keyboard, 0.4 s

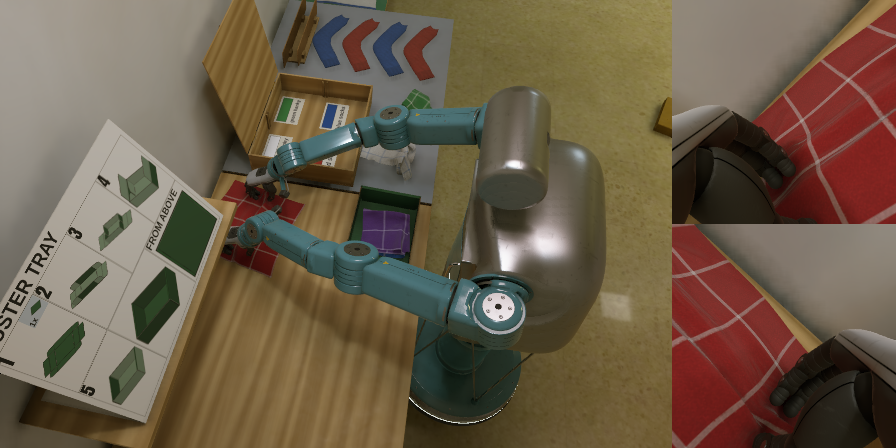R -222 1241 852, 1 100 0, -97 2 26, 26, tips 16 26 124, 21 67 125, 4 68 125. L -275 1241 669, 1 100 0, 97 -1 -26, 40, tips 15 -19 124, 21 -74 125, 4 -74 125. Base. Camera 1256, 0 85 52, 100 0 0

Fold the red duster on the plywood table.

L> d10 f1 s3 x1
